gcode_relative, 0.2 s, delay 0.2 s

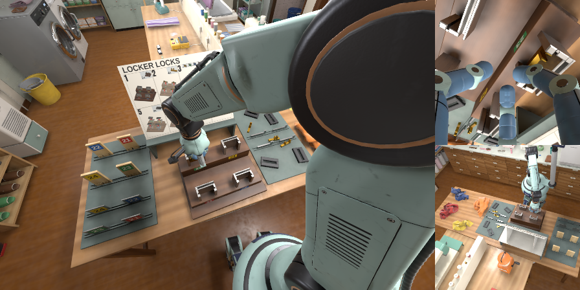R 344 225 194, 1 -7 -100, 97 24 0, 22, tips 0 -27 147, 13 8 147, -13 8 147. Base. Camera 42 201 715, 55 -8 -83, -14 -99 0

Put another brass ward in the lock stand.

G91 G1 X6.2 Y-44.2 Z-8.5 A0.5 B0.1 C0.8 S22.2
